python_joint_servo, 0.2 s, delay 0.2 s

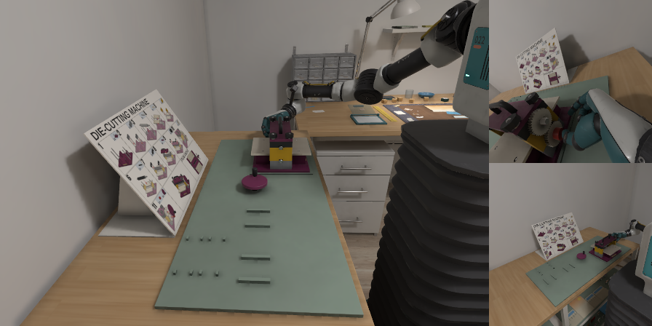R joints 28 48 49 112 -79 -16, 483 -434 56, -1 90 -43, 100 1 0, 17, tips 12 25 124, 15 70 125, 6 43 74, -10 40 66, -21 39 60. Torso joints 347. Base. Camera 494 629 455, 9 -89 -44, -100 -8 -4
arm.servo_j([0.485, 0.842, 0.849, 1.962, -1.384, -0.288])
arm.gripper.move(0.017)
arm.move_thumb(0.012, 0.025, 0.124)
arm.move_index(0.015, 0.070, 0.125)
arm.move_middle(0.006, 0.043, 0.074)
arm.move_ring(-0.010, 0.040, 0.066)
arm.move_little(-0.021, 0.039, 0.060)
torso.move(0.347)
base.move(0.000, 0.000, 0.000)

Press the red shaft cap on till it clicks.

arm.servo_j([0.494, 0.839, 0.821, 1.968, -1.391, -0.305])
arm.move_thumb(0.019, 0.025, 0.125)
arm.move_index(0.014, 0.069, 0.125)
arm.move_little(-0.021, 0.039, 0.059)
base.move(0.000, 0.000, 0.001)
